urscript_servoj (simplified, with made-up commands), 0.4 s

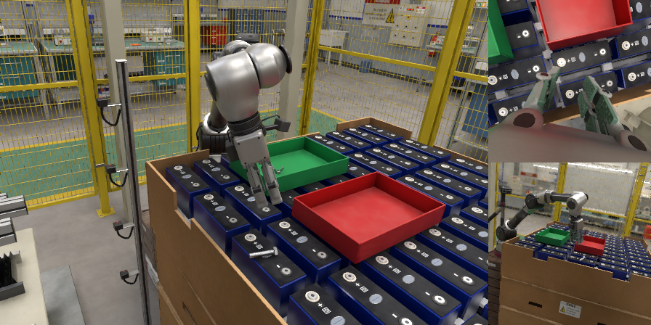R joints 21 37 46 20 95 -78, 893 -299 310, 14 31 -94, 87 -50 -4, 44. Camera 1410 -701 678, -76 50 -42, 54 84 4
servoj([0.3583, 0.6543, 0.8063, 0.3430, 1.6524, -1.3668])
rq_move(154)

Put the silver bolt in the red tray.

servoj([0.3939, 0.9978, 0.1873, 0.4014, 1.9296, -1.4250])
